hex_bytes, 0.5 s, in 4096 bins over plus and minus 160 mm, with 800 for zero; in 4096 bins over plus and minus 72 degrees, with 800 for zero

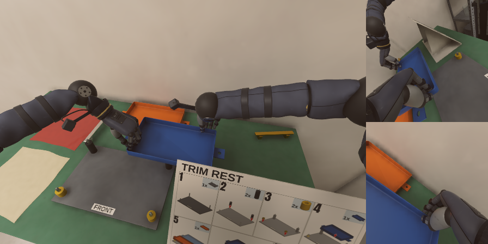R 78 478 446, 0 100 0, 23 0 97, 0, tips 15 38 124, 21 51 124, 4 51 125, -12 51 122, -28 49 109. L -188 476 362, 1 100 1, -97 1 23, 0, tips 15 -38 124, 22 -51 126, 4 -52 125, -12 -52 122, -27 -49 110. Base. Head 3 45. Camera 616, 0 71 71, 100 0 0

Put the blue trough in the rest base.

DC16DB802800800800FFF8008008007FD80D80D8008008008057E780580080080092BDB97FB800800800FF180C8088018008008008008008008008008007EF7FB7F5800800800800800
